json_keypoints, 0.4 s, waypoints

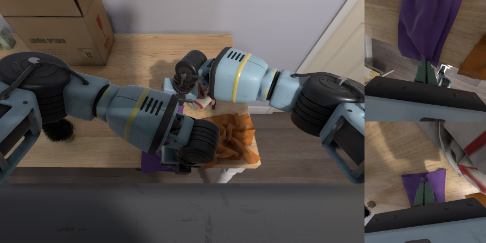R 559 39 806, 8 32 -95, 2 -95 -32, 1. L 339 28 806, 8 32 -94, 3 -95 -32, 2. Base. Head 0 58. Camera 164 0 1337, 53 0 -85, 0 -100 0
{"right": {"points": [549.9, 1.4, 919.1, 559.1, 49.4, 809.0, 559.6, 29.4, 802.4]}, "left": {"points": [328.8, -10.2, 919.1, 339.4, 17.3, 802.2, 338.7, 38.5, 809.3]}, "base": [0.0, 0.0, 0.000], "head": [-0.001, 1.018]}

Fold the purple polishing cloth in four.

{"right": {"points": [549.7, -6.3, 906.9, 558.9, 42.8, 797.4, 559.4, 24.0, 790.8]}, "left": {"points": [329.0, -18.3, 905.7, 339.8, 10.0, 788.8, 339.1, 34.0, 797.3]}, "base": [0.1, 0.0, 0.000]}
